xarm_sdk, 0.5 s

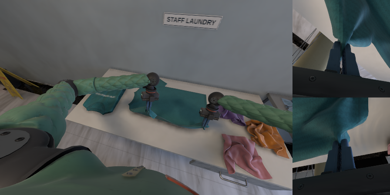R 575 -276 893, -40 0 -92, -1 -100 0, 4. L 547 127 975, -40 0 -92, 47 -86 -21, 6. Base. Head 16 49. Camera 138 20 1587, 62 18 -76, 28 -96 0
right.set_servo_cartesian([575.0, -275.6, 893.2, -179.9, 23.5, -0.3])
right.set_gripper_position(27)
left.set_servo_cartesian([546.9, 127.3, 974.8, -167.1, 19.9, 33.4])
left.set_gripper_position(46)
base.move(0.0, 0.0, 0.0)
head.move(16.3, 49.2)

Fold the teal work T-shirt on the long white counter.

right.set_servo_cartesian([619.6, -275.1, 899.0, -180.0, 33.0, 0.2])
right.set_gripper_position(12)
left.set_servo_cartesian([634.4, 126.4, 985.7, -161.0, 27.7, 36.0])
left.set_gripper_position(57)
